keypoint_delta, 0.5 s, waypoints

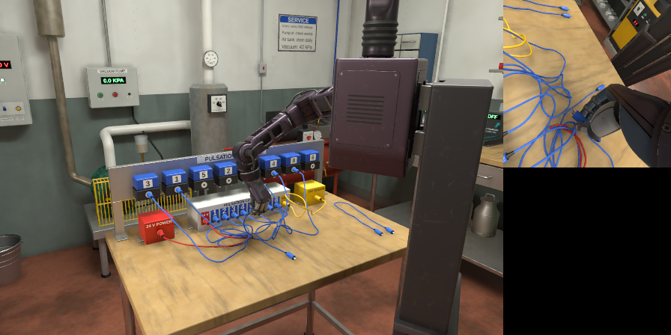R 16 472 1109, -26 92 29, 80 38 -47, 8, tips 15 27 104, 17 49 106, 4 47 106, -10 42 102, -23 42 92. Base. Camera 1414, 0 28 96, 100 0 0

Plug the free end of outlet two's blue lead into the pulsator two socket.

R488471588475502425466496459t500519493i499489496m500493497r500499499l500500500
